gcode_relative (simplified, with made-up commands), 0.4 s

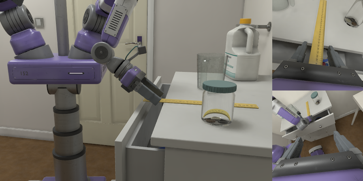R 455 -17 292, 4 77 -63, 92 -28 -28, 94. L 388 399 13, 18 78 -60, 97 -22 0, 62. Camera 1184 319 246, -97 2 -26, 2 100 0

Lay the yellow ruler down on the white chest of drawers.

T2 G91 G1 X-1.6 Y-6.5 Z14.9 A0.0 B0.0 C0.0 S94.0
